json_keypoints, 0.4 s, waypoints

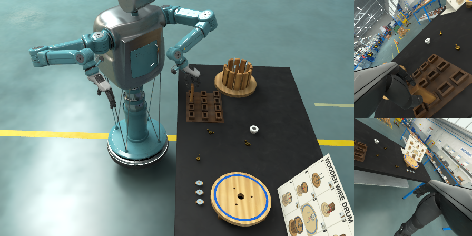R 358 -419 1103, 0 0 -100, 100 0 0, 96, tips 15 -12 123, 21 106 124, 4 106 125. L 461 73 983, 0 0 -100, -71 -71 0, 16, tips 15 -25 124, 15 -69 126, 6 -44 74. Base. Camera 1451 -1032 2157, -51 51 -69, 69 72 2
{"right": {"points": [358.4, -418.5, 1223.1, 300.4, -418.5, 1103.1, 416.4, -418.5, 1103.1], "thumb": [15.0, -11.9, 123.1], "index": [21.2, 105.6, 124.2], "middle": [4.1, 106.2, 125.3]}, "left": {"points": [462.0, 72.6, 1103.1, 448.6, 59.6, 983.1, 474.3, 85.4, 983.0], "thumb": [14.6, -24.8, 124.3], "index": [15.2, -68.9, 125.6], "middle": [6.0, -43.5, 73.9]}, "base": [0.0, 0.0, 0.000]}

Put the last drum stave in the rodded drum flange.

{"right": {"points": [358.2, -418.6, 1223.0, 300.2, -418.6, 1103.0, 416.2, -418.6, 1103.0]}, "left": {"points": [461.8, 73.1, 1098.5, 450.8, 61.7, 978.5, 472.6, 83.6, 978.4], "thumb": [14.6, -29.8, 124.3], "index": [15.2, -62.9, 125.6], "middle": [5.9, -43.4, 74.1]}, "base": [-0.1, 0.3, 0.000]}
